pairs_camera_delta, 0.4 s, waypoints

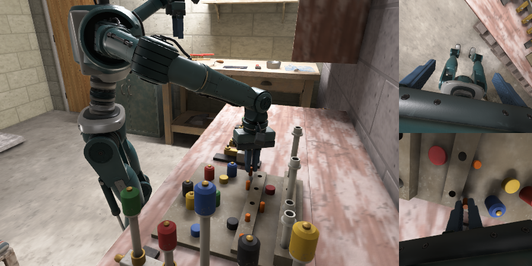R 155 103 794, 0 92 40, -98 8 -18, 11. L -89 -407 1097, 0 92 40, 25 39 -89, 110. Base. Camera 458, 0 -92 -40

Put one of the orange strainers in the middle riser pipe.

R: position x=+32 y=-124 z=+76 rotation rx=+0.0 ry=+0.1 rz=-0.1 grip=-2 | L: position x=+0 y=+0 z=+0 | base forward=+0 left=+0 turn_left=+0.0
